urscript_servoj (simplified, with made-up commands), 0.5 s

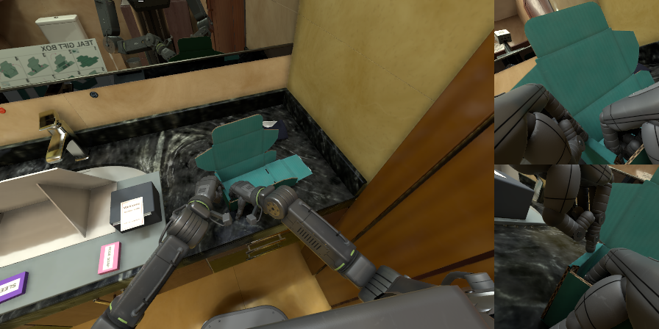R joints 7 21 -33 102 34 -39 5, 474 -23 21, 12 41 -91, 85 44 31, 43, tips 32 -17 100, 14 40 105, 5 36 63, -9 34 56, -19 32 50. L joints 6 17 -40 111 -16 -44 55, 489 2 80, 41 -37 -83, -89 5 -45, 0, tips 18 -37 68, 14 -41 105, 5 -37 63, -8 -34 56, -19 -33 50. Torso joints 794. Base. Head -10 51. Camera 127 -14 638, 62 -11 -78, -17 -98 0
right: servoj([0.1210, 0.3644, -0.5700, 1.7753, 0.5972, -0.6889, 0.0887])
right: rq_move(120)
right: set_thumb([0.032, -0.017, 0.100])
right: set_index([0.014, 0.040, 0.105])
right: set_middle([0.005, 0.036, 0.063])
right: set_ring([-0.009, 0.034, 0.056])
right: set_little([-0.019, 0.032, 0.050])
left: servoj([0.0975, 0.2950, -0.7052, 1.9399, -0.2754, -0.7625, 0.9557])
left: rq_move(255)
left: set_thumb([0.018, -0.037, 0.068])
left: set_index([0.014, -0.041, 0.105])
left: set_middle([0.005, -0.037, 0.063])
left: set_ring([-0.008, -0.034, 0.056])
left: set_little([-0.019, -0.033, 0.050])
set_torso([0.794])
set_base([0.000, 0.000, 0.0000])
set_head([-0.1752, 0.8914])

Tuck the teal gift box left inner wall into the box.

right: servoj([0.1209, 0.3612, -0.5691, 1.7819, 0.5908, -0.6969, 0.0941])
right: rq_move(121)
right: set_thumb([0.032, -0.017, 0.099])
right: set_index([0.015, 0.040, 0.105])
right: set_little([-0.018, 0.032, 0.050])
left: servoj([0.1165, 0.2908, -0.7133, 1.9180, -0.2594, -0.7652, 0.9443])
left: set_index([0.011, -0.042, 0.104])
left: set_middle([0.005, -0.036, 0.063])
left: set_little([-0.019, -0.033, 0.051])
set_base([0.000, 0.000, 0.0002])
